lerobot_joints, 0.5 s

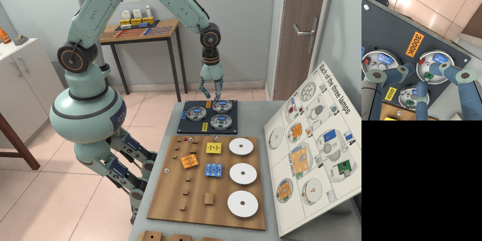R joints -7 32 101 -2 38 9, 483 59 71, 0 -1 -100, 100 -2 0, 28, tips 0 -22 147, 19 11 147, -19 11 147. Torso joints 264. Base. Camera 596 -784 617, -25 75 -61, 97 20 -14
{"j1.pos": -6.8, "j2.pos": 31.8, "j3.pos": 101.4, "j4.pos": -2.1, "j5.pos": 38.5, "j6.pos": 9.5, "grip.pos": 20, "thumb_x.pos": 0.0, "thumb_y.pos": -21.8, "thumb_z.pos": 146.8, "index_x.pos": 19.3, "index_y.pos": 11.3, "index_z.pos": 146.6, "middle_x.pos": -18.9, "middle_y.pos": 11.1, "middle_z.pos": 146.6, "t1.pos": 264.1, "forward.pos": 0.0, "left.pos": 0.0, "turn_left.pos": 0.0}

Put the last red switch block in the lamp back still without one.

{"j1.pos": -2.8, "j2.pos": 27.2, "j3.pos": 105.2, "j4.pos": -12.1, "j5.pos": 43.2, "j6.pos": 3.3, "grip.pos": 20, "thumb_x.pos": 0.0, "thumb_y.pos": -21.7, "thumb_z.pos": 146.8, "index_x.pos": 19.1, "index_y.pos": 11.5, "index_z.pos": 146.1, "middle_x.pos": -19.0, "middle_y.pos": 11.1, "middle_z.pos": 146.6, "t1.pos": 264.1, "forward.pos": 0.1, "left.pos": -0.2, "turn_left.pos": 0.0}
